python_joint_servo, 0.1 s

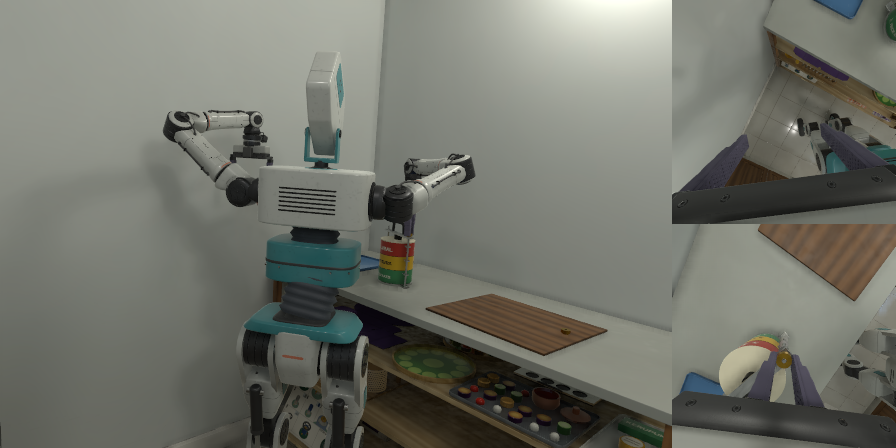R joints 116 37 -113 79 -69 88 142, 535 -244 225, 0 0 -100, -97 25 0, 26. L joints -1 126 26 110 133 -96 32, 331 341 363, 0 0 -100, 0 -100 0, 128. Torso joints 400. Base. Camera -1365 -388 527, 96 22 -15, 23 -97 6
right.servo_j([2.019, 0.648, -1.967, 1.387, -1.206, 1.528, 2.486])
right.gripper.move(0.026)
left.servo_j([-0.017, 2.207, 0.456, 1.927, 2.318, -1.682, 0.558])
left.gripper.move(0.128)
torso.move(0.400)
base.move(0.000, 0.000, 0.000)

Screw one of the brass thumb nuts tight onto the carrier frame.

right.gripper.move(0.040)
